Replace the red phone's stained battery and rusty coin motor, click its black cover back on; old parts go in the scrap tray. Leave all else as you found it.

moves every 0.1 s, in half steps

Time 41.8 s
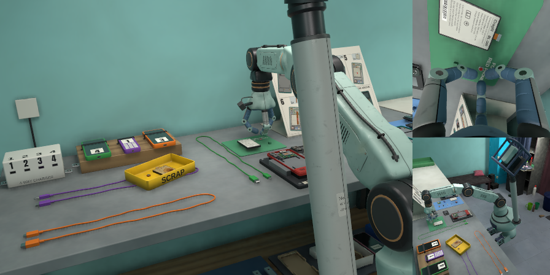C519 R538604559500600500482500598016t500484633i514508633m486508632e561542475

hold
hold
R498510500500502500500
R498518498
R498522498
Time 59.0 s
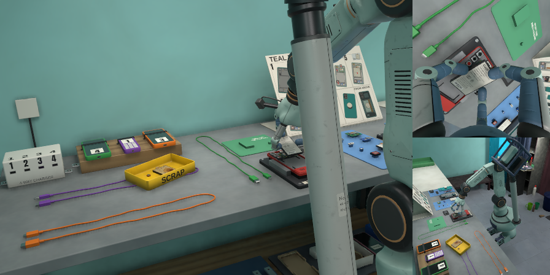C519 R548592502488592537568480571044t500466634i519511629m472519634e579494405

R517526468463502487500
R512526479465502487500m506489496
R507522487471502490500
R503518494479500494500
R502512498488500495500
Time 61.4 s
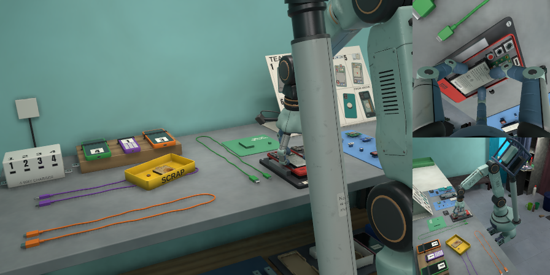C519 R552601496498600509563494578048t500465637i522513629m470519637e575496417

R500500500m496502503
Rt500495501m495503503
R500502500t500495500
R500500498t500496498m495504503
R498496498t500496497m494505502
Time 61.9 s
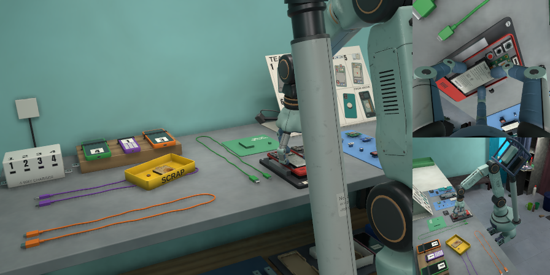C519 R551600496499600509563494578052t500462637i523513629m469520640e575496417

R500494500t500497498m494505502
R500492500t500501501m495503501
R500488500
R500488500t500502502i504502504m500500499
Rt500502501i506504507m504496497
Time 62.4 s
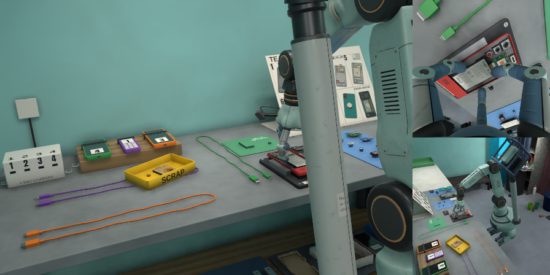C519 R551598496499600509563494578056t500462637i525514632m464523640e576496415

Ri506504506m505496496
Ri505503504
Rm502498499
Rt500503498i496498496m506496495
R502502498t500512495i490494496m511493496
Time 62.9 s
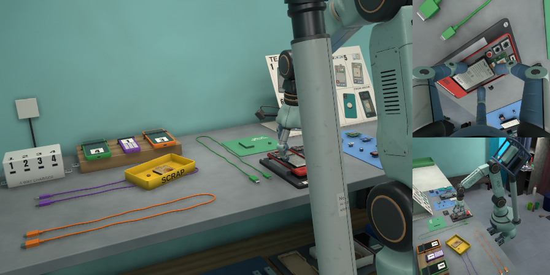C519 R551598496499600509563494578050t500466636i528516635m472517635e576496415

R502504496498500500500m510494496
R503504494496500500500t500508497
R503504494494500498500i497498499m503498499
R505504492492498499500t500502500
R505504490492498499500t500496501i496498499m504498499
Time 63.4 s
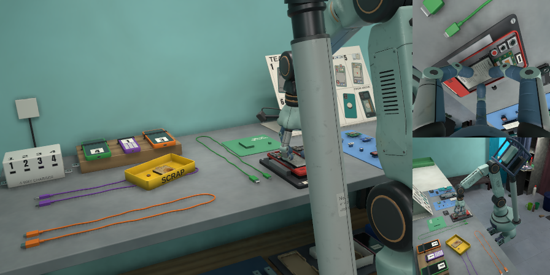C519 R553599493499600504562498578031t500476633i520511633m480512632e576496416

R505504488494500498500t500501500i499500500m501500500
R503504490494500498500
R503506494
R502510498
R500510500i501500500
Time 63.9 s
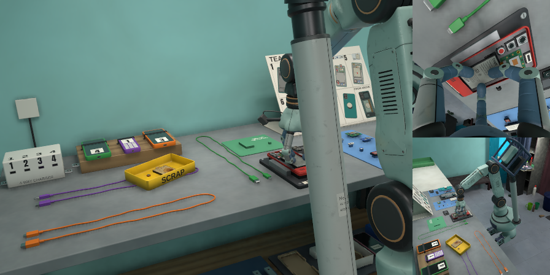C519 R553600491500600500562500578029t500477633i519511632m481512632e575496417

R500510500
R500510500
R500512500
R500516500m499500501
R500518500
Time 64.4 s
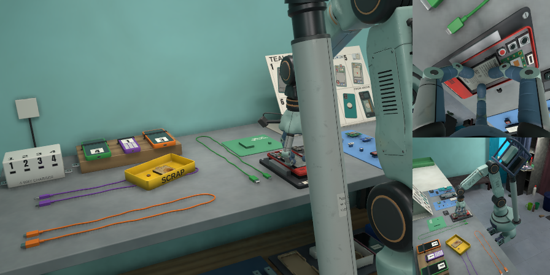C519 R553602491500600501562500578029t500478631i519511631m481512631e575496418

R500522500i501501502
R500526500t500500501i499500501m500499501
Rt500501501i498499501m501499501
R500524500i499499501m501499501
R500514500
R500502500
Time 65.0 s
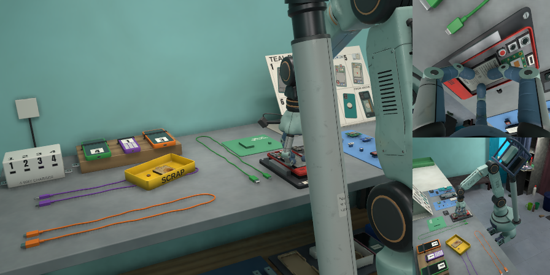C519 R553602491500600501562500579025t500479630i518510630m482511630e575496418

R500490500
R500480500i500500501
R500476500t500498501i502501501m498501501
R500480500m498501501
R500488500t500499501
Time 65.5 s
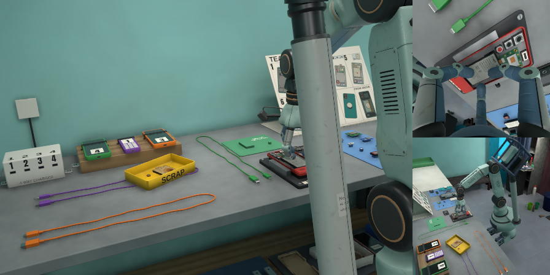C519 R553598492500600501562500578029t500477632i519511632m481511632e576496416

Rm499500501
hold
hold
R500500502504502502500t500496500i504502501m496502500
R502498502510504503500
R502496504518504505500m497502500
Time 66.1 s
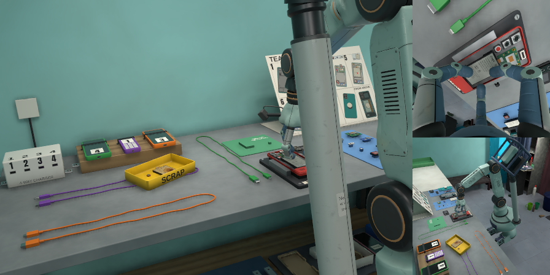C519 R553597492499600504563498578035t500474633i522512633m478513632e576495414

R503494508525506506500
R505496512529508508500t500499500
R507498517531510510500
R508496525535512509500
R509496531535512509500
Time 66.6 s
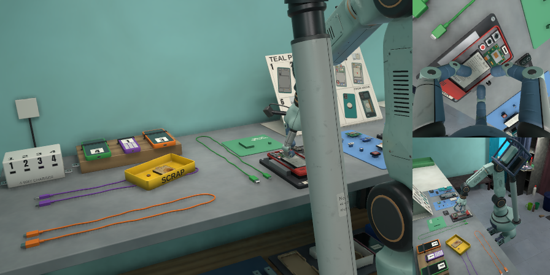C519 R555596497493595531570483569038t500473633i523513633m476513633e579494404

R511498539533516509500
R514498549529518510500
R516500569521522508500
R519504585508528505500
R519510585492528501500
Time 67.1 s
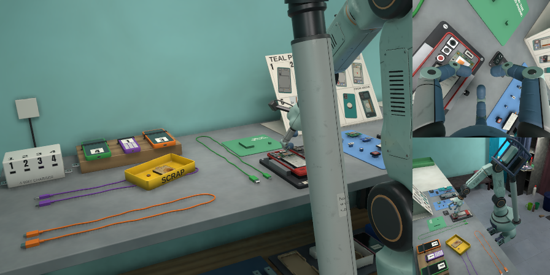C519 R559596514494586551583476550038t500473633i523513633m476513633e577494409

R516514573478522498500
R513514559470518496500
R510514547467516495500
R507514538467514495500
R504516530467512495500
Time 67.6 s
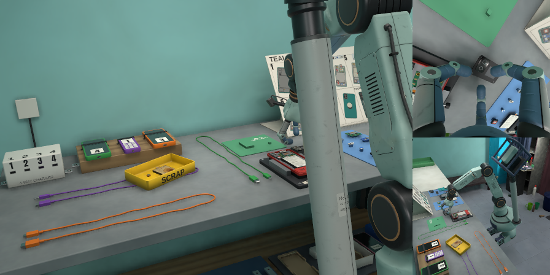C519 R562599527504595530590483541038t500473633i523513633m476513633e573502433

R504514522469510494500
R503514516473508494500
R501512510480506496500
R500510506486504497500
R500506502
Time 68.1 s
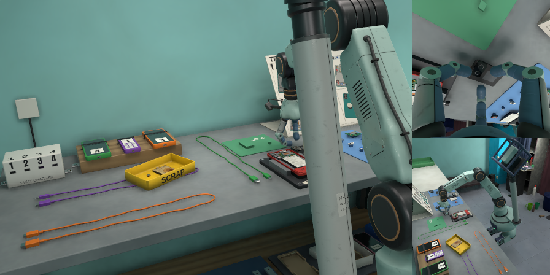C519 R563603531510599504592489537038t500473633i523513633m476513633e570510448

hold
hold
hold
R500512500500500502500
R500524500
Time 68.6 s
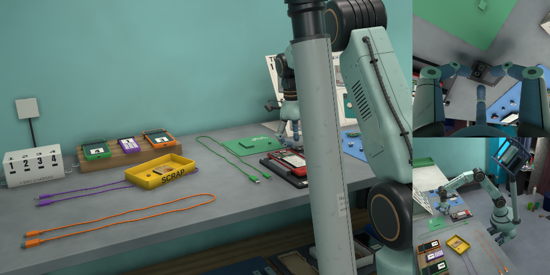C519 R563605531510599504592490537038t500473633i523513633m476513633e570511448

R500524500
R500516500502500500500
R500508500
hold
hold
Rt500506500i495498500m504498500
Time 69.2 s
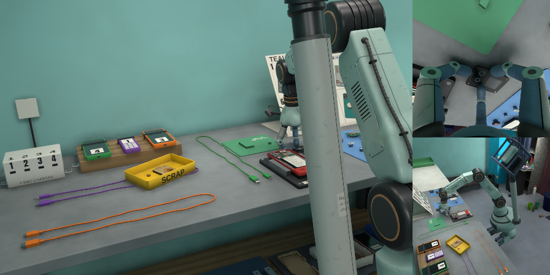C519 R563608531510599504592490537038t500473633i523513633m476513632e570511449

hold
Ri495497500m504498500
R500502500t500498500i498499500m504498500
Rt500500499i498498499m502499499
Rt500502498i495497497m504498498
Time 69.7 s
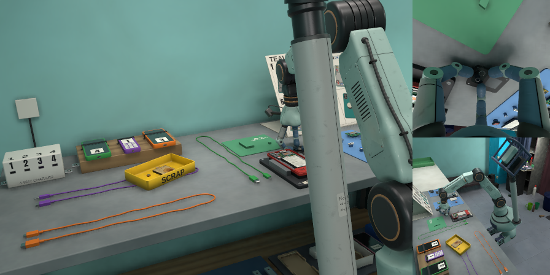C519 R563608531509599504592490537030t500476633i519511633m481511632e570511449

R500500500m504498498
R500498500m503498498
R500494500t500503498m503497498
R500488500t500504498i495497497m504497498
R500484500
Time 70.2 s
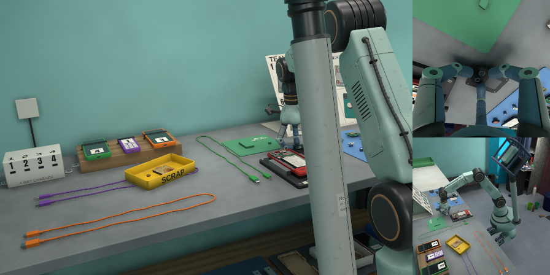C519 R563607531509599504592490537030t500476633i519511632m481511632e570511449

R500482500i495496497m504497497
R500484500
Rm505497497
Rt500505497
hold
hold
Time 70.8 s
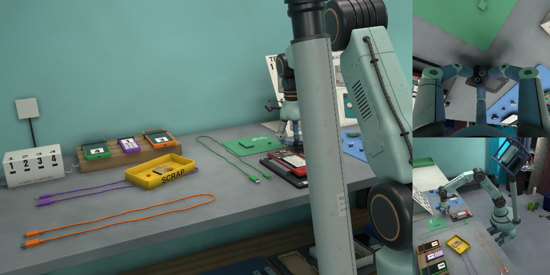C519 R563604531509599504592490537030t500476633i519511632m481511632e570510448

R500486500
R500472500502500500500
R498470496510500503500
R495474490520500504500
R491474483531500506500
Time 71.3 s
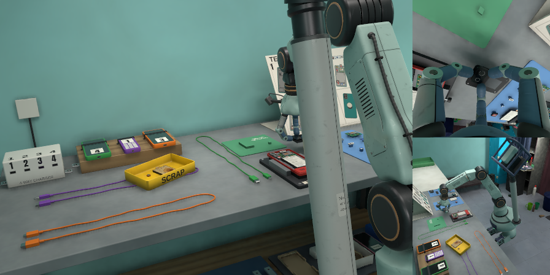C519 R562598531508599512593488536030t500476633i519511632m481511632e571506442

R484474475535498507500
R477476468535498507500
R471480460533500509500
R457486445523500510500
R444492432509498509500
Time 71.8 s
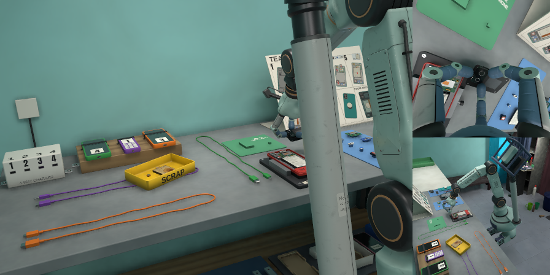C519 R555592522500591541594485532030t500476633i519511632m481511632e575497420

R445500436490498505500
R456510451474498498500
R467516469463498493500
R476518478463500491500
R483516485467500491500
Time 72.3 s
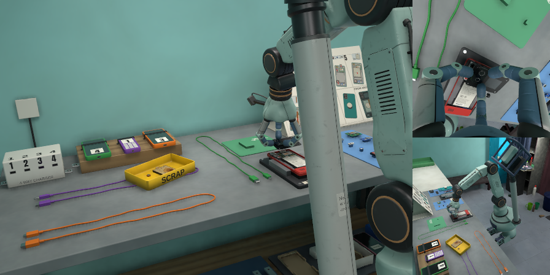C519 R544595509502598521593490536030t500476633i519511632m481511632e573498422

R487516491473500492500i495495497m504496498
R494514495479500494500
R498510498486500495500
R498506500
R500502500498500500500
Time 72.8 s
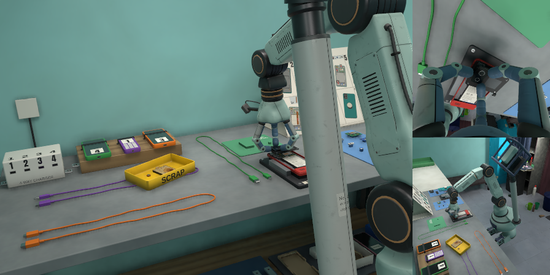C519 R542598507508600504592491537030t500476633i519511632m481511632e569501431

hold
R500500500
hold
R500508500500500498500
R500514498
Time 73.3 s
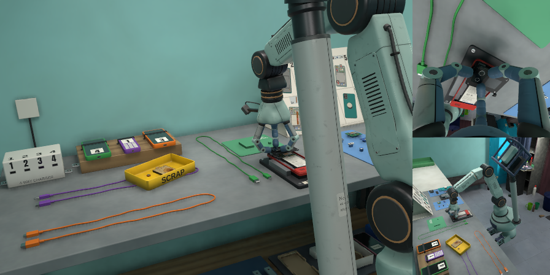C519 R542599507508600504592491537030t500476633i519511632m481511632e569501431

R498514500500500498500
R500510500
R500508500
R500508500
R500510500
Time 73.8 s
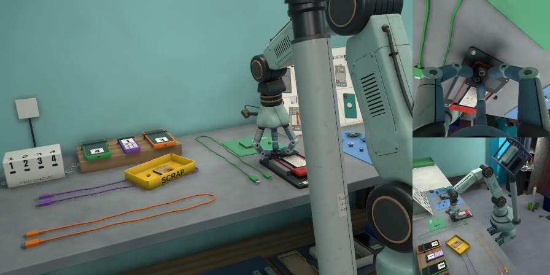C519 R542601507509600504592491537030t500475633i519511632m481511632e569502432

R500512500
R500516500
R500520500498500500500t500506497i496496498
R500522500t500505498i494497497m505497497
R502524500
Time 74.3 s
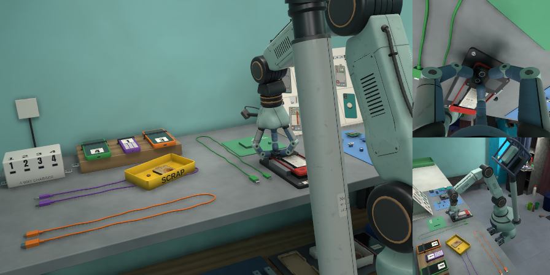C519 R542602507508600504592491537030t500476631i519512630m480512630e569502432

R502524500
R502520500
R502512500
R502504500
R502502500
R502500500
